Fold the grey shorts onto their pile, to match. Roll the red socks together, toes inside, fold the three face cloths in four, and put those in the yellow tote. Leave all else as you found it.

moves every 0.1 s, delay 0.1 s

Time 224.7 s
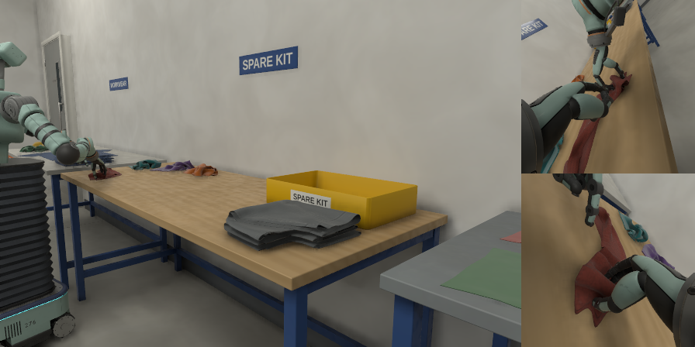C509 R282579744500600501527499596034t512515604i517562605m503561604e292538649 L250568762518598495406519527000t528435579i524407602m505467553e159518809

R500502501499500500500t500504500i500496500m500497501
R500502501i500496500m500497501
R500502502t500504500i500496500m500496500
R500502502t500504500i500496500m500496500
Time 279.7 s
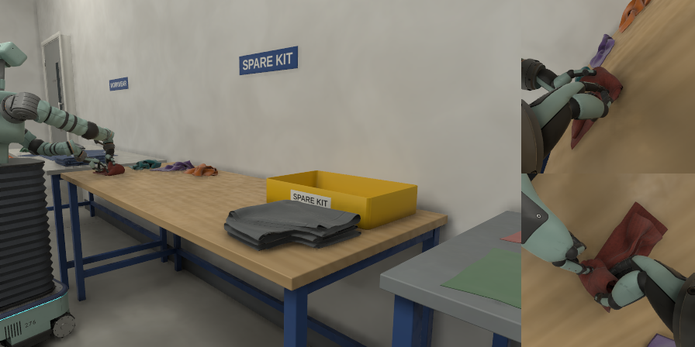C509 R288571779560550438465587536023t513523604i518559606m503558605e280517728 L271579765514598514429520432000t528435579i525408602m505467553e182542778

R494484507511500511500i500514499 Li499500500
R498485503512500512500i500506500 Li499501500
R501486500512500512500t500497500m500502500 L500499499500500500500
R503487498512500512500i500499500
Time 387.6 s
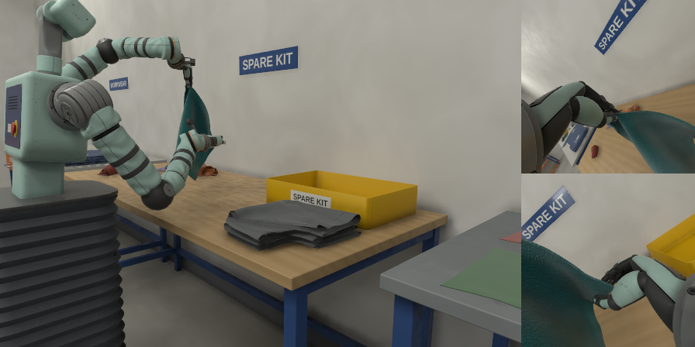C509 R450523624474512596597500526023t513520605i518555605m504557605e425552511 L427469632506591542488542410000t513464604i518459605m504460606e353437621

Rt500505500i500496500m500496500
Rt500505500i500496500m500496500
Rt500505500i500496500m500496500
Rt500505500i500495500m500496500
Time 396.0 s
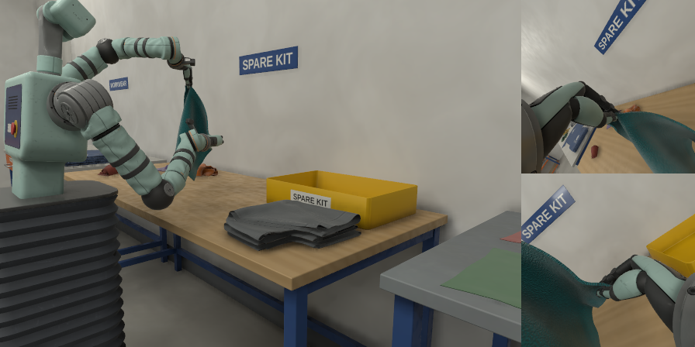C509 R450523623474513596596500526000t513532606i518545606m503541605e426552511 L427469632506591542488542410000t513464604i518459605m504460606e352437622

R505488490489496495500 L493507504496507499500
R504487489488496494500 L492509503495507499500
R503487489488496494500 L492509502495507499500
R503487488487496494500 L492509502495508499500
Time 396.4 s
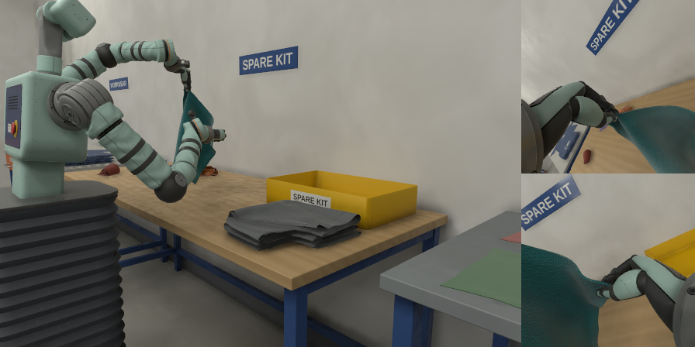C509 R453519619471530591595497532000t514532606i518545606m503541605e436545509 L425473633511593535479537409000t513464604i518459605m504460606e347441629

R502487487487496494500 L492509502495508499500
R501488488488496494500 L492509501495507499500
R501488488488496494500 L492509501495507500500m501512493
R500488487487496495500 L492509501495508500500
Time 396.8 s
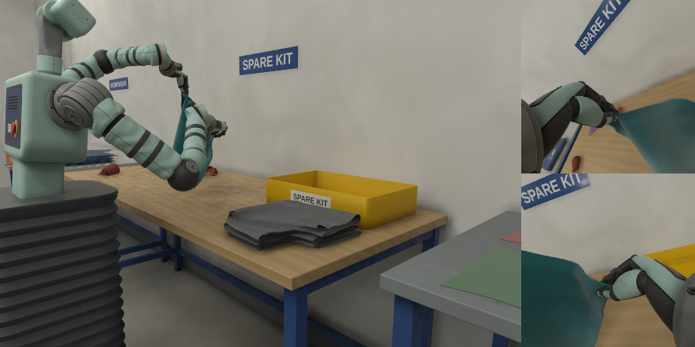C509 R454515614469549582593495538000t514532606i518545606m503541605e445537507 L422478634516595527469531410000t513464604i518459605m504460606e342445636

R499488488487496495500 L491510500495508499500
R499488488488496493500 L491510500495508499500i497519490
R498489488489496492500 L491510500496508499500
R497489487489496492500 L491510499496508500500
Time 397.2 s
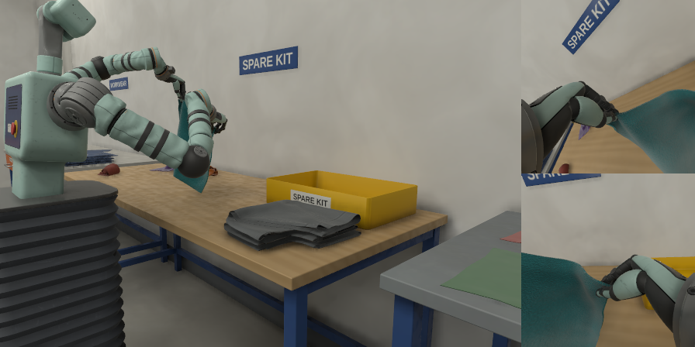C509 R454511608470566569590494544000t514532606i518545606m503541605e452527507 L419483634520596518459525412000t513464604i518459605m502460606e335451642

R495489486489496492500 L490510498496508500500
R494489484489496491500 L489511496497508499500
R493489484490496491500 L489511496497508499500
R491489483490496491500 L489511496496508500500
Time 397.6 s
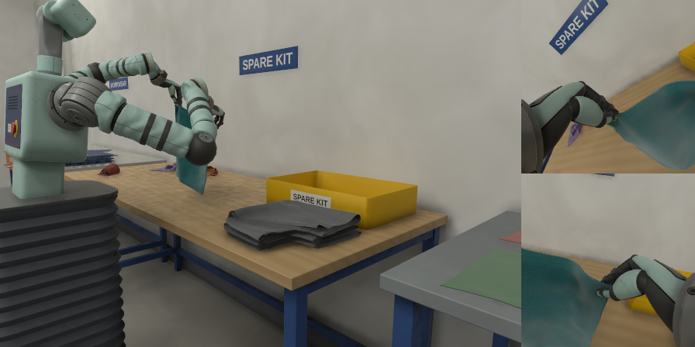C509 R453508602476580556586491550000t514532606i518545606m503541604e457518506 L415488633522597511448521417000t512464604i518459605m502460606e328456647

R490490483489496492500 L488512495496508500500
R490490482489496492500 L487512494497508500500
R488491482489496491500 L487512494497508500500
R487491481490496491500 L486512493497509499500
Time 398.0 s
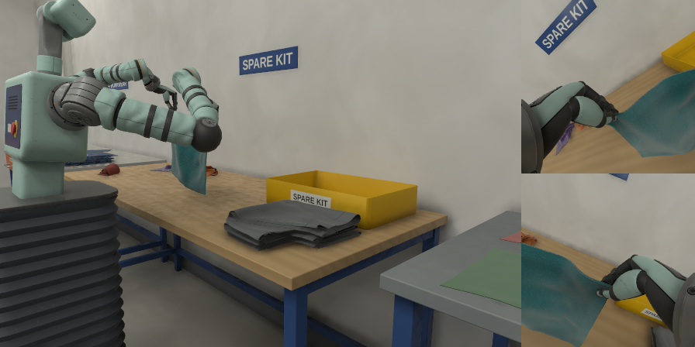C509 R450504595484589543582488556000t514532606i518545606m503541604e461509504 L411493631524597504440518422000t512464604i518459605m502460606e321461650

R487491482490496492500 L487511493497508499500
R489492485491496494500 L489509494497506500500
R492494488494497495500 L492506495498505500500
R496496493496499498500 L496502497499503500500
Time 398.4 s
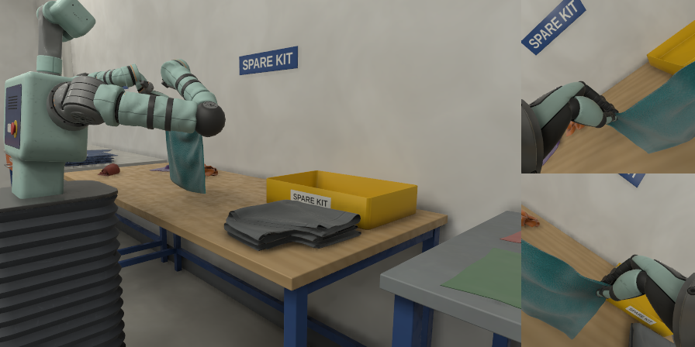C509 R445501586495596528576486563000t514532606i518545606m503541605e464498503 L405499628525597496430515430000t512463604i518459605m502460606e314466652

hold
R499499499500500500500
L499499499
hold
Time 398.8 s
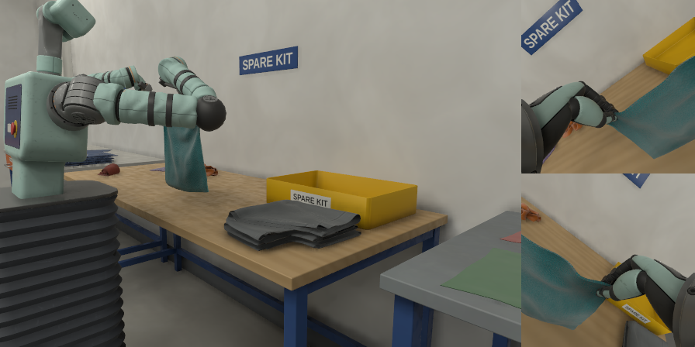C509 R444501585496597525575486564000t514532606i518545606m503541605e464496503 L405500628524597495429514431000t512463604i518459605m502460606e312467652

hold
hold
L500498499
L501499499
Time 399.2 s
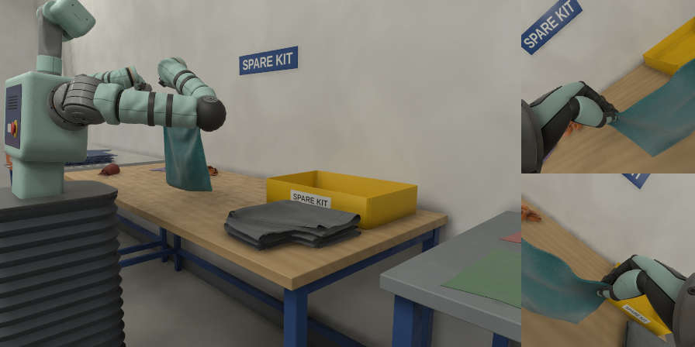C509 R444501585497597525575486564000t514532606i518545606m503541605e464496503 L404500628524597495429514431000t512463604i518459605m502460606e312467652

hold
hold
hold
hold
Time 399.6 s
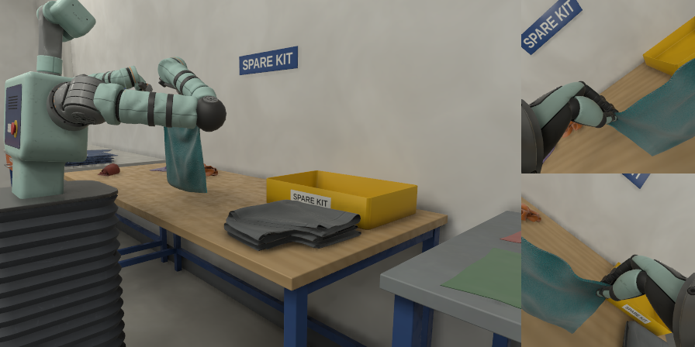C509 R444501585496597525575486564000t514532606i518545606m503541605e464496503 L405501628524597495429514431000t512463604i518459605m502460606e313467652

hold
hold
hold
hold
